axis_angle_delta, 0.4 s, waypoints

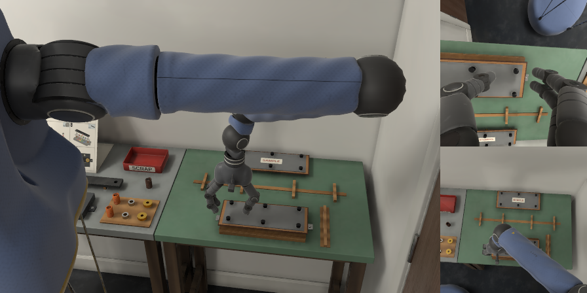R 386 -519 914, 2 7 -100, 13 99 7, 71, tips 0 -48 176, 15 46 177, -15 46 176. Base. Camera -705 -554 1909, 82 5 -57, 4 -100 -3

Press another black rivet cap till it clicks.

position: 0.7 5.2 -0.7; rotation: 0.58 0.52 0.62 0.2; gripper: 7.0; thumb: 0.0 0.0 0.0; index: 0.0 0.0 0.0; middle: 0.0 0.0 0.0
